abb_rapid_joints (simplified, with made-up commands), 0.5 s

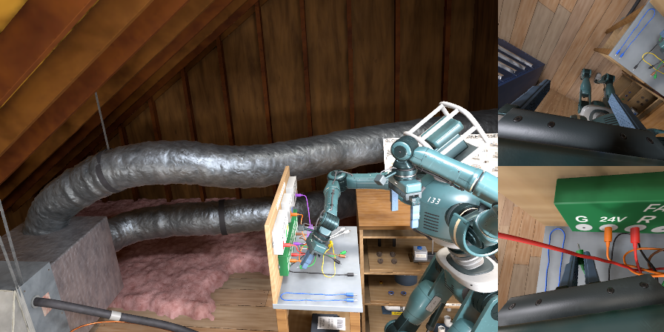R joints 88 34 -99 102 54 -72 80, 558 -127 93, 53 -3 -84, -8 -100 -1, 12. L joints 160 48 -118 98 -43 111 -132, 331 250 449, 0 0 -100, 0 -100 0, 110. Torso joints 377. Base. Camera 886 1316 1038, -10 -94 -32, -98 14 -11
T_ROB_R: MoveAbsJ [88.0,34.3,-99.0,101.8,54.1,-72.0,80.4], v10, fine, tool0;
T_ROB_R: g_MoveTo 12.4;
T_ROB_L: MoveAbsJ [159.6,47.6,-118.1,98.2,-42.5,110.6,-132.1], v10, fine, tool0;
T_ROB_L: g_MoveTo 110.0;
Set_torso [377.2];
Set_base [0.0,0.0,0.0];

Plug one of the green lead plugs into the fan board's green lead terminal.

T_ROB_R: MoveAbsJ [86.4,28.6,-98.2,94.7,50.9,-79.1,92.3], v60, fine, tool0;
T_ROB_R: g_MoveTo 0.3;
T_ROB_L: MoveAbsJ [159.6,47.6,-118.1,98.3,-42.5,110.5,-132.0], v10, fine, tool0;
Set_base [0.2,-0.1,0.0];
